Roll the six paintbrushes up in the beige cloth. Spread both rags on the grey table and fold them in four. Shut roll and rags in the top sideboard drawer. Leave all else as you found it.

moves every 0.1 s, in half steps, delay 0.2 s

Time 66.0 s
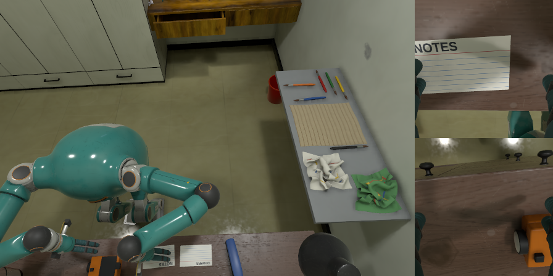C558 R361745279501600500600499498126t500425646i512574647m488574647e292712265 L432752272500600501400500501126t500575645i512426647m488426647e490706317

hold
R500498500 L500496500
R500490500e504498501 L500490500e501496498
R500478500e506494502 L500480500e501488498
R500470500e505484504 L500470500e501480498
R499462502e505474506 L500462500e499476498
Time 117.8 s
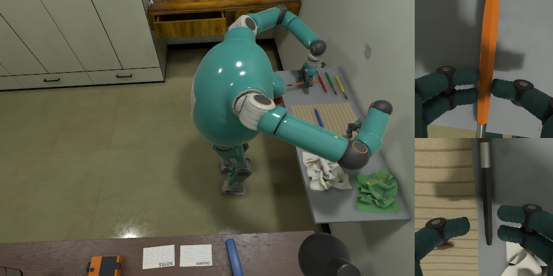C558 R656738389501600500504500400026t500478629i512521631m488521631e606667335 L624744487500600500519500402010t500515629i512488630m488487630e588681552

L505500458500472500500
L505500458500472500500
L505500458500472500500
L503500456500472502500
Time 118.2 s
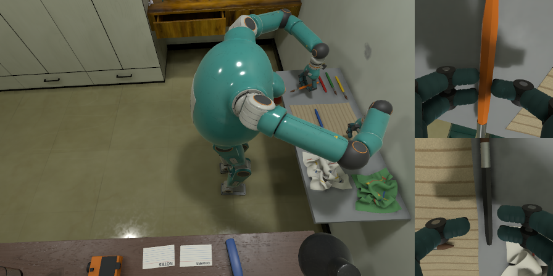C558 R656738389501600500504500400026t500478629i512521631m488521631e606667335 L625743478500600500539500408010t500515629i512488630m488487630e593684546

L503500456500470502500
L505498454498470500500
L505498454498470500500
L503500454500468500500
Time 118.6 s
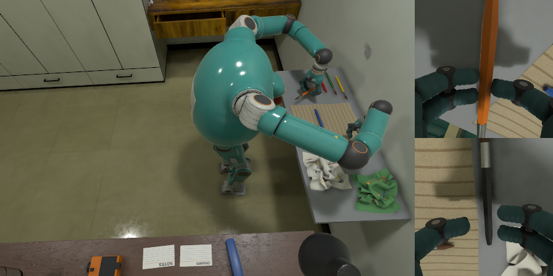C558 R656738389501600500504500400026t500478629i512521631m488521631e606667335 L626743469500600500558500419010t500515629i512488630m488487630e598687538

L503500454500468500500
L505500454500470500500
L505498454500470500500
L505500456500470500500
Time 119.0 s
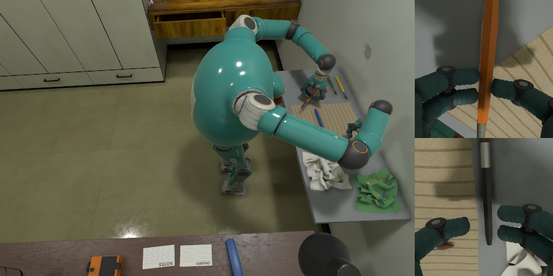C558 R656738389501600500504500400026t500478629i512521631m488521631e606667335 L627743459500600500576500435010t500515629i512488630m488487630e602689530

L505500456498470500500
L503500456498470502500
L503498456500472502500
L505498458500472500500
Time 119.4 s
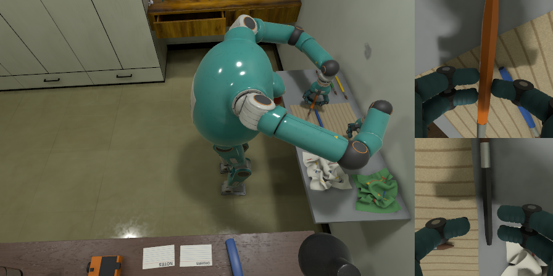C558 R656738389501600500504500400026t500478629i512521631m488521631e606667335 L628743449501600500589499454010t500515629i512488630m488487630e605691520

L505500458500472500500
L503500460500472500500
L503502462500474500500
L505504464500476500500
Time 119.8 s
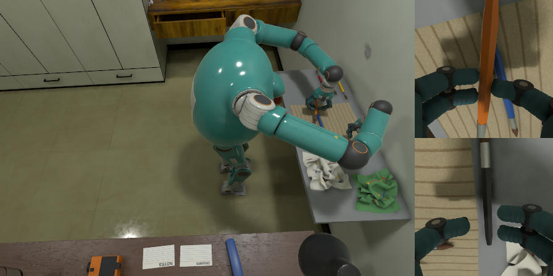C558 R656738389501600500504500400026t500478629i512521631m488521631e606667335 L629743439500600500597500474010t500515629i512488630m488487630e607693511

L503508466500478500500
L502514470500480500500
L502526478498484500500
L502534486498490500500
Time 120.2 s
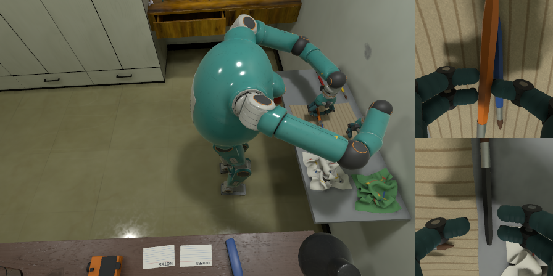C558 R656738389501600500504500400026t500478629i512521631m488521631e606667335 L629744431500600500600500493010t500515629i512488630m488487630e608694503

L502524492500494500500
hold
L500500500
hold
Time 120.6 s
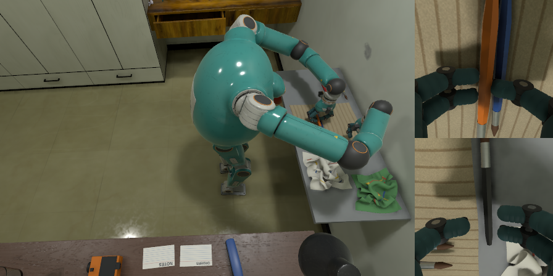C558 R656738389501600500504500400026t500478629i512521631m488521631e606667335 L630749428500600500600500502010t500515629i512488630m488487630e607697499

L500502500
L502504500
L502506500500498500500
hold
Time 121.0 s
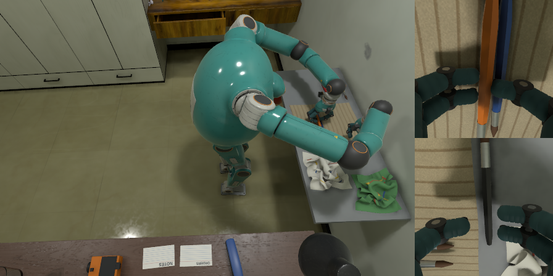C558 R656738389501600500504500400026t500478629i512521631m488521631e606667335 L630749428500600500600500502010t500515629i512488630m488487630e607697499

L500502500
hold
hold
Lt500499500i500501500m500501500
Lt500501500i500501500m500501500
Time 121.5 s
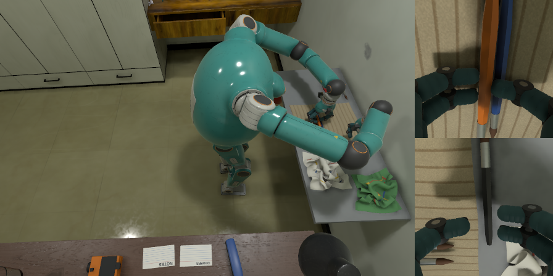C558 R656738389501600500504500400026t500478629i512521631m488521631e606667335 L630750428500600500600500503010t500515629i512488630m488487630e607697499

Lt500502500i500498500m500498500
Lt500503500i500497500m500497500
Lt500504500i500496500m500495500
Lt500507500i500493500m500493500
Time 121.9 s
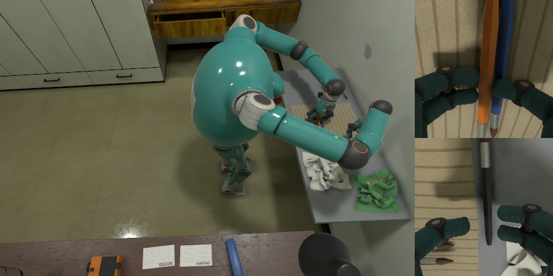C558 R656738389501600500504500400026t500478629i512521631m488521631e606667335 L630750428500600500600500503012t500516630i512487631m488487631e607697499

Li500494500
Lt500505501
Lt500503500
Li500499500
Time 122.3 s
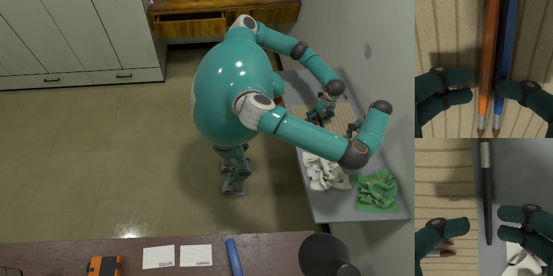C558 R656738389501600500504500400026t500478629i512521631m488521631e606667335 L630750428500600500600500503024t500522629i512481631m488481630e607697499

Lt500501500
Lt500499500
Lt500498500
hold
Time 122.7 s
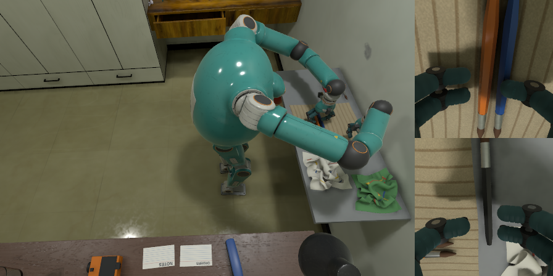C558 R656738389501600500504500400026t500478629i512521631m488521631e606667335 L630750428500600500600500503029t500525629i512479631m488479630e607697499

hold
hold
hold
L502478504
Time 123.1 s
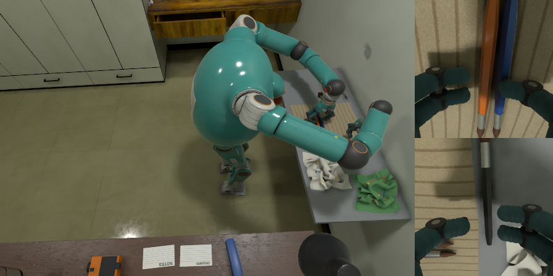C558 R656738389501600500504500400026t500478629i512521631m488521631e606667335 L630750428500600500600500503027t500523629i512479631m488479630e607697499

L504456510
L510450522
L515454532
L519462540e511462536
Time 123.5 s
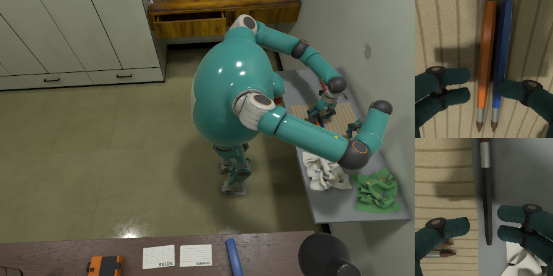C558 R656738389501600500504500400026t500478629i512521631m488521631e606667335 L630746429501600500600499503027t500523629i512479631m488479630e608695500

L519470540e507464536
L512484526e502482522
L504494508
hold
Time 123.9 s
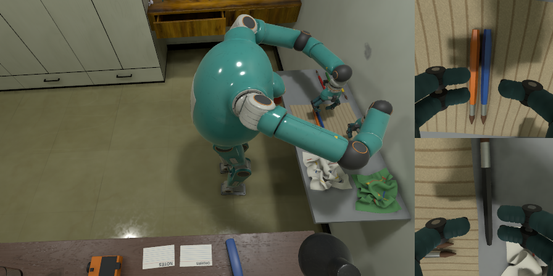C558 R656738389501600500504500400026t500478629i512521631m488521631e606667335 L634737437500600500600500503027t500523629i512479631m488479630e610688507

hold
L500500500
Lt500505507i500494506m500494506
Lt500519515i500478515m500478515
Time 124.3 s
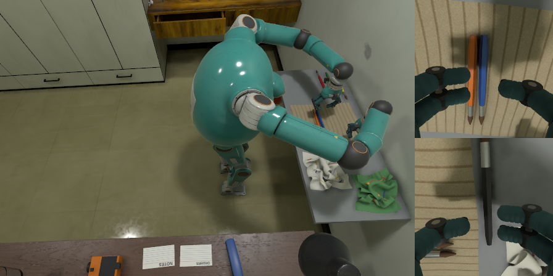C558 R656738389501600500504500400026t500478629i512521631m488521631e605667335 L635736438500600500600500503027t500523629i512479631m488479630e610687508

Lt500540517i500459516m500459516
Lt500544509i500455509m500455509
hold
Lt500516498i500485498m500485498
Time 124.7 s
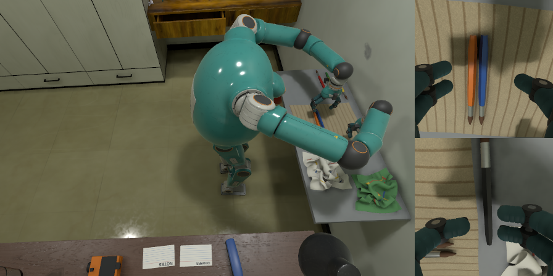C558 R656738389501600500504500400026t500478629i512521631m488521631e605667335 L635736438500600500600500503085t500551647i512449648m488449648e610687508

hold
hold
L504500510t500496500i500504500m500504500
R500502500 L508500522t500488500i500512500m500512500
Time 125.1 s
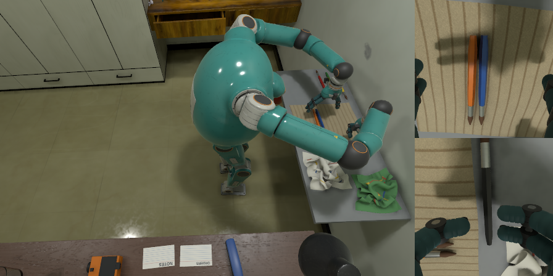C558 R656738389501600500504500400026t500478629i512521631m488521631e605667335 L635736438500600500600500503126t500575646i512427647m488427647e610687508

R500504498 L510500528m500512500
R500504498 L510498528t500490499i500510499m500511499
R500504498 L510498528t500493499i500510499m500511499
R500504498 L510498530t500494500i500511500m500512500
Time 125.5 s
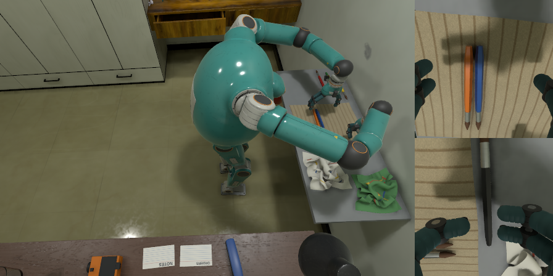C558 R656739389501600500504500400026t500478629i512521631m488521631e605667335 L636736442500600500600500503109t500564646i512438647m488438647e609687511

R498504500 L509500532t500494500i500512500m500513500
R498504500 L511500532500498500500t500493500i500512500m500513500
R500504498 L511498532t500492500i500512500m500512500
R500504498 L511498532t500492500i500512500m500512500
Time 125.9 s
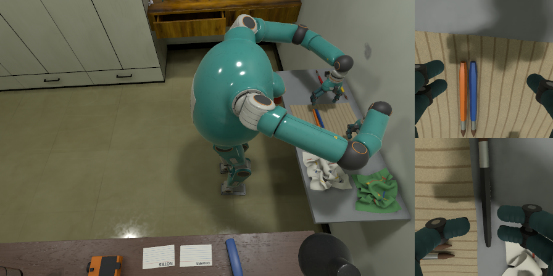C558 R656739389501600500504500400026t500478629i512521631m488521631e605668335 L639736449500600500600500503087t500556646i512451647m488453646e608686517

R500504498 L511498534t500491500i500512500m500512500
R500506498 L511498536t500491500i500512500m500512500
R500504498 L511498534t500491500i500512500m500512500
R500504498 L513500536t500490500i500512500m500510500
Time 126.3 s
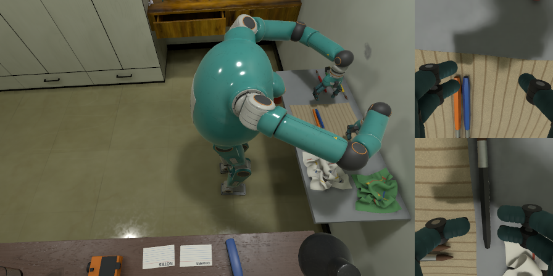C558 R656740388501600500504500400026t500478629i512521631m488521631e605668334 L641736457500600500600500504063t500546646i512465647m488467646e607686522

R500504498 L513500536t500488500i500505500m500505500
R500506500 L511498538t500488500i500505500m500503500
R498504500 L511498536t500488500
R498504498 L513498536t500498499i500504499m500503499
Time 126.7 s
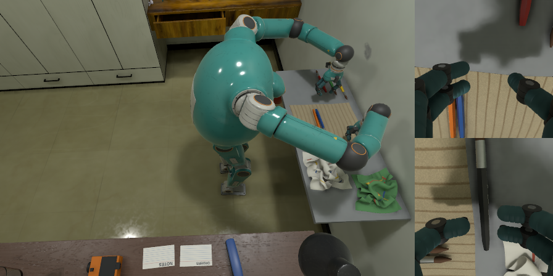C558 R656741388501600500504500400026t500478629i512521631m488521631e605669334 L644735464500600500600500504039t500533646i512476647m488477646e605685527

R500504498500502500500 L513498536500498500500t500496498i500505499m500505499
R500504498 L511498536t500498500i500501500m500500501
R500504498 L511500538t500494500i500502500m500501500
R500506498 L513500536t500494499i500502499m500501499
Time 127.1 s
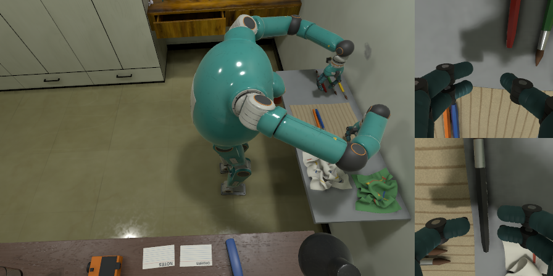C558 R656742387501600500503500400026t500478629i512521631m488521631e605669334 L647735472500600500600500505028t500526645i512481646m488481646e603683532

R500506498 L513500536t500501500i500498500m500499500
R500506500 L511500534t500501501
R500506500 L511502532t500501501i500497501
R498508500 L512506530
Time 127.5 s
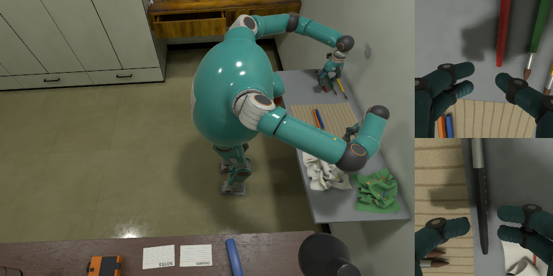C558 R656743387501600500503500400026t500478629i512521631m488521631e605670334 L649735481499600500600501505024t500522645i512481646m488481646e600682537

R500510498 L510508530
R500510498 L508510528
R500510498 L510512526
R500512500 L510512524
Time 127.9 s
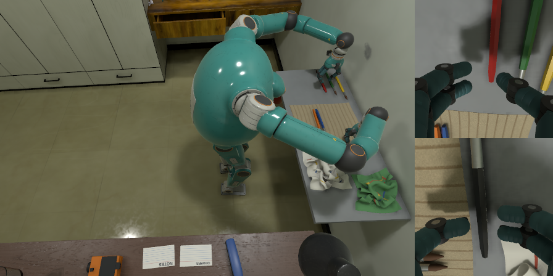C558 R656745387500600500503500400026t500478629i512521631m488521631e605671334 L651736487499600500600501505026t500522645i512479647m488479646e598682540

R500514500 L508514524
R500514500 L506518522
R500514500 L506520520500498498500
R500514500500500502500 L506518516
